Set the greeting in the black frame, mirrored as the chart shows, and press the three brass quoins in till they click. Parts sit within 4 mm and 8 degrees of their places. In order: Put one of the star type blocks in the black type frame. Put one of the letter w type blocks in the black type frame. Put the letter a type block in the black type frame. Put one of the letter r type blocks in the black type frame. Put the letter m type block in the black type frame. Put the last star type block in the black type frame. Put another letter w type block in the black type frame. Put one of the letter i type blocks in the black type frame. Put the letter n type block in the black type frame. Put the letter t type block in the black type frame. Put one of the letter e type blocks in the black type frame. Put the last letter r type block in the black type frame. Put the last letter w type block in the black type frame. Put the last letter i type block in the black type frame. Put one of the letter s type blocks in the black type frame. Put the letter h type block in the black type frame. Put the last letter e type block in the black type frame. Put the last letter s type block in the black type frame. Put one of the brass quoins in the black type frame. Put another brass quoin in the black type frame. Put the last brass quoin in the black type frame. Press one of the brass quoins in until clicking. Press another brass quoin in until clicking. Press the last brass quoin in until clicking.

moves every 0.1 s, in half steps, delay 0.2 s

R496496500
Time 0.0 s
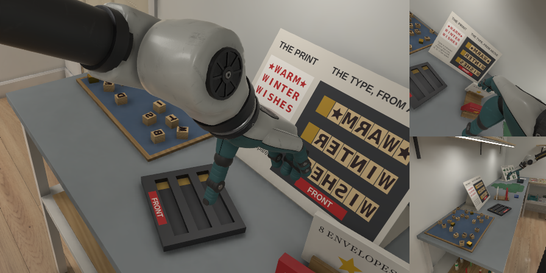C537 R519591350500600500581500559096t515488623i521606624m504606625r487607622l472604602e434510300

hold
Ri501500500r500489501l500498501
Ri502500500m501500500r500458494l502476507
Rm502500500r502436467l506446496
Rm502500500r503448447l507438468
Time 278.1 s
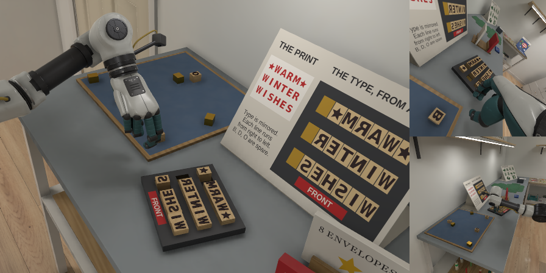C537 R473638438500600500565500424028t515525624i524569626m506568625r490541564l479539558e395613409

R441496608502450500500l500500501
R441496608502448500500
R443496603500448500500
R441496606500448500500
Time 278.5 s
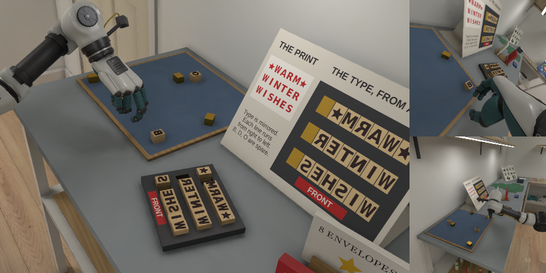C537 R461638460500600500588500452028t515525624i524569626m506568625r490541566l479539559e385620419

R441496606500450500500
R441496606502450500500
R443496603502450500500
R443496603502450500500
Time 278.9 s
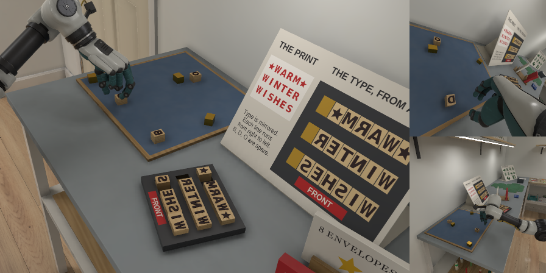C537 R449638482500600500599500487028t515525624i524569626m506568625r490541566l479539559e374622432

R441498606500448500500
R443496601500450500500
R450496589502458500500
R462496568502468500500
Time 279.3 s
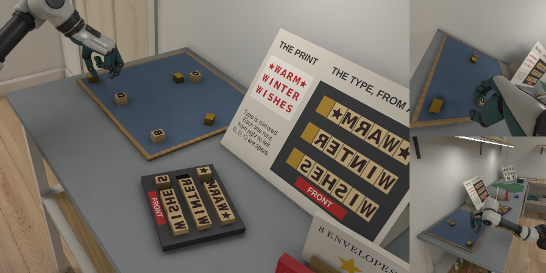C537 R438638504500600499597500524028t515525624i524569626m506568625r490541566l479539559e365621443

R475498540502480500500
R488496519502488500500
R494496505
R496496500
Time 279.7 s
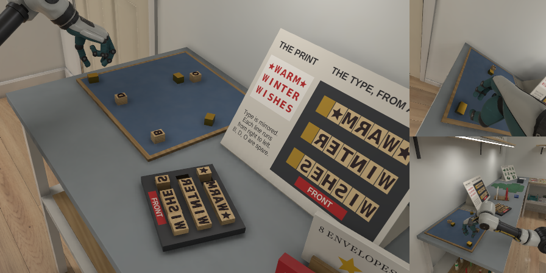C537 R433638514500600500592500540028t515525624i524569626m506568625r490541566l479539559e362619447

hold
hold
hold
R486520505498498500500t500497500i500503500m500503500
R477542510
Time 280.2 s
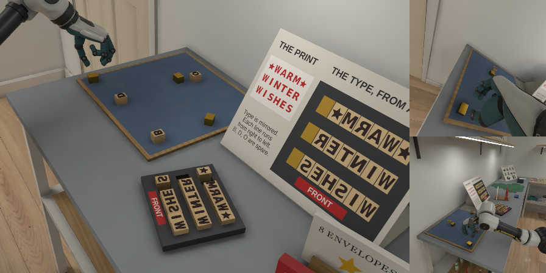C537 R432638514500600501592500540028t515525624i524569626m506568625r490541566l479539559e362619447

R479550510i500502500
R488540505
R496526500
R498510498
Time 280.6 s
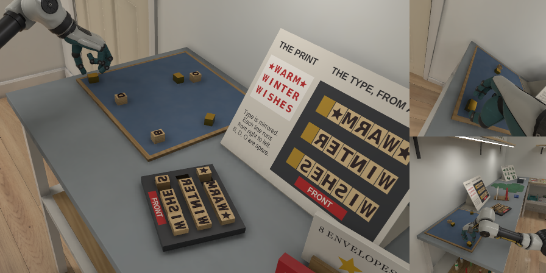C537 R429648516500600500591500541034t515523624i524571626m506571625r490541566l479539559e358622447

R498500498
hold
R498496500
hold
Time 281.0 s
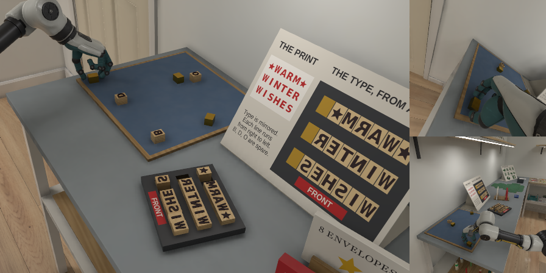C537 R429650516500600500591500541034t515523624i524571626m506571625r490541566l479539559e358622446

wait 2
Rt500506500i500494500m500495500
hold
Ri500494500m500495500
Rt500502500i500494500m500495500
Rt501503499i499498499m500499499
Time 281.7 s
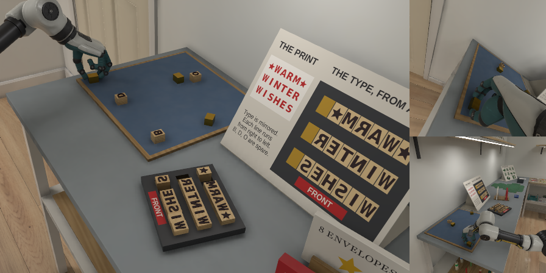C537 R429650516500600500591500541025t515527625i524567626m507567625r490541566l479539559e358622446

Rt501509498i499496499m500497499r500500498l500500499
Rt502515496i499495498m499496498r500500497l501500497
Rt501515496i499493498m499494498
R498492500t501515496i499492498m500493498r500500497l501501497
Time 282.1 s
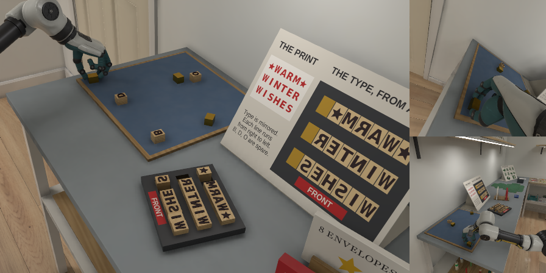C537 R429650516500600500591500541023t515528624i524566626m506566625r490541564l479539558e358622446

R498478500r500500497l501500497
R498462498500498500500
R497452494r500500497l500500498
R501452486500496500500
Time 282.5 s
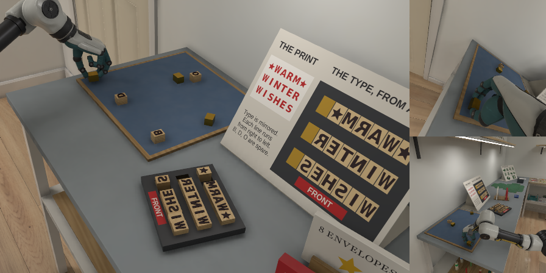C537 R429646516500600500591500541023t515528624i524565626m507566625r491540561l480539555e358621447

R509460463500490500500r499501497l500501498
R519468438500484500500
R528482409500476500500
R533490395500470500500m499493497r500501498l500501499
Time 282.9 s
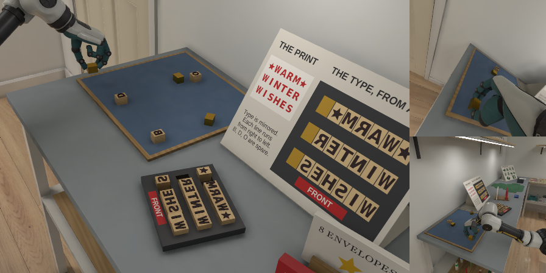C537 R431639509500600500588500547023t515528624i524565626m507566625r490541558l479540552e362623442

R526496409500474500500
R517494438500482500500
R506496471
hold
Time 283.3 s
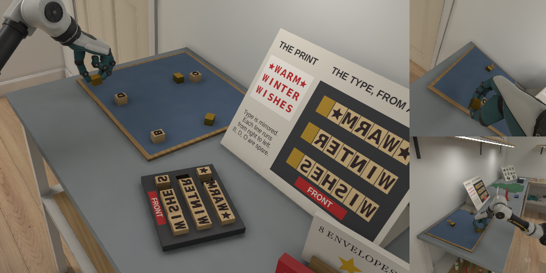C537 R437638491500600500578500562023t515528624i524565626m506566625r490542556l478541551e373627422

hold
hold
R498496498500500500500
B502497496
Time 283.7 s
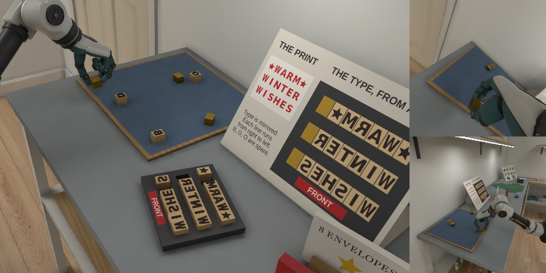C537 R437638490500600500578500563023t515528624i524565626m506566625r490542556l478541551e374627420

B507489486
B514477472
B521465458
R510502499 B525456448
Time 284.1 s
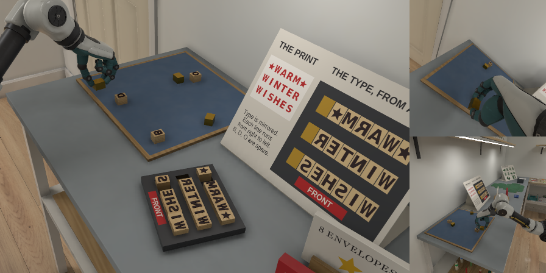C537 R445637484501600500580500559023t515528624i524565626m506566625r490542556l478541551e380627417

B528449440
B530447436
B530448437
B528451441
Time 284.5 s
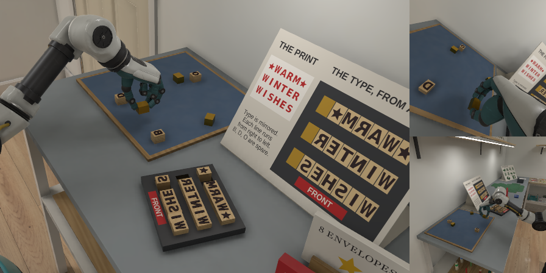C537 R480638455499600500589501545023t515528624i524565626m506566625r490542556l478541551e402627400

B523459450
B518469461
B512480475
B505491490
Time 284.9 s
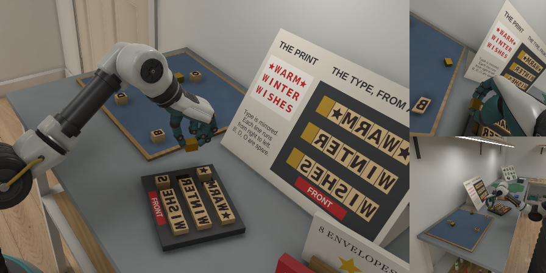C537 R504638425499600500595501531023t515528624i524565626m506566625r490542556l478541551e419627383

hold
hold
hold
hold
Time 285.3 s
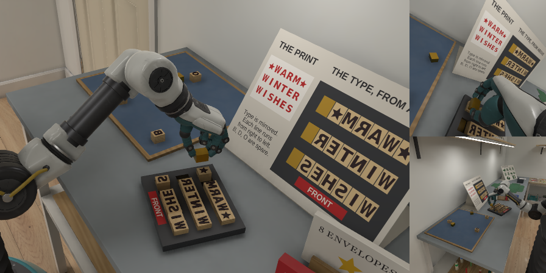C537 R505637422500600500596500529023t515528624i524565626m506566625r490542556l478541551e421627381

hold
hold
hold
hold
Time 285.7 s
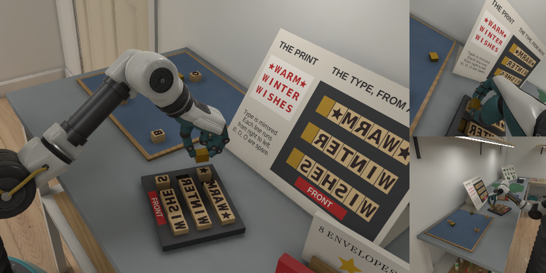C537 R507638422500600500596500529023t515528624i524565626m506566625r490542556l478541551e421627381

hold
hold
R495506508505498484500
R491516515509498471500
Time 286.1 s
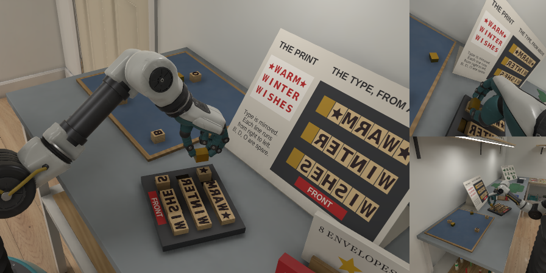C537 R506638422500600500596500529023t515528624i524565626m506566625r490542556l478541551e421627381

R490520519508498477500
R494514519
R497508514
R499504508
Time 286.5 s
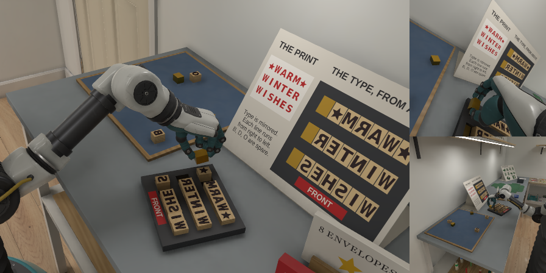C537 R506642425514599505594485530023t515528624i524565626m506566625r490542556l478541551e413631380

hold
hold
hold
hold
R498508500
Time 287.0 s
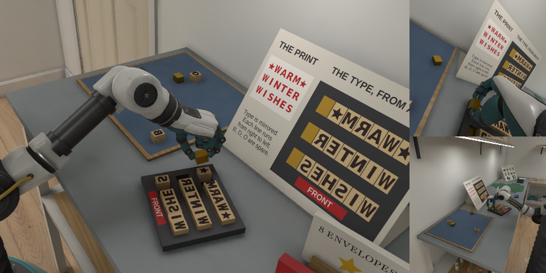C537 R506643426514599505594486530023t515528624i524565626m506566625r490542556l478541551e413632381

R500518496
R503514486
R506502473
R507498469502500500500
R506496473
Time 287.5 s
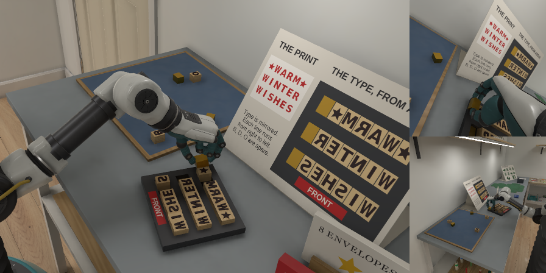C537 R507646424514599504594486530023t515528624i524565626m506566625r490542556l478541551e413632378

R504494482
R501496490
R499496494
R498496498498500498500
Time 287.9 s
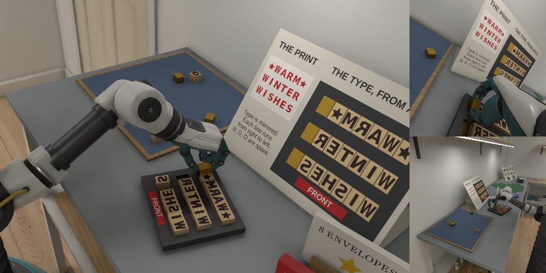C537 R508646419514599505594485530023t515528624i524565626m506566625r490542556l478541551e414631372

R496496504494500497500
R495498508490500497500
R495502507492500497500
R496508502
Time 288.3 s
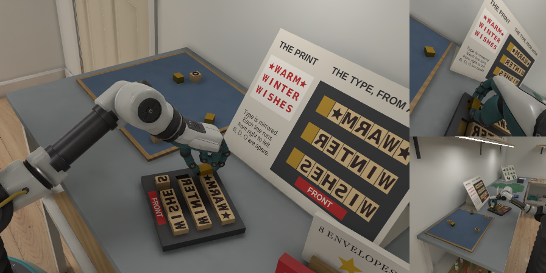C537 R508646419515599503594485530023t515528624i524565626m506566625r490542556l478541551e413631375

R494508497
R490502497500500504500t500514496m500494498r500501499l500501499
R496500498501500516500
R504502502500500528500
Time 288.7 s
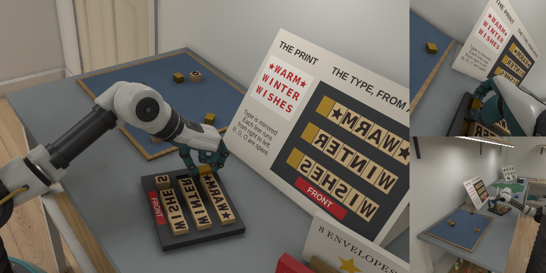C537 R508648419516599500594485531023t515528624i524565626m506566625r490542556l478541551e412632375

R504504502500500524500
R500504504
hold
hold
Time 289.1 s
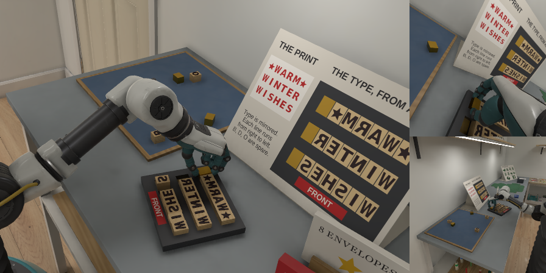C537 R508649420501600501595499530023t514529624i524566626m507567625r490543556l478542550e418629377

R498498500
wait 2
Rt501507499i500496499m500496499
Rt499500500i500499500m500499500
Rt500498500i500502500m500502500
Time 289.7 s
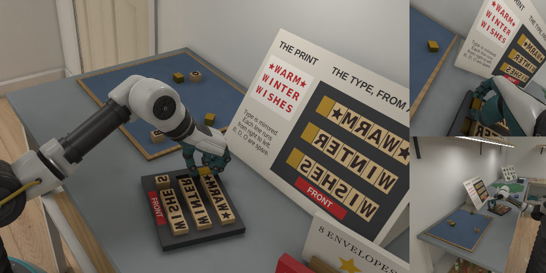C537 R508649420501600501595499530023t514529624i524566626m507567625r490543556l478542550e418629377

Rt500496500i500504500m500504500
Rt500496500i500504500m500504500
hold
Rt500497500i500503500m500503500
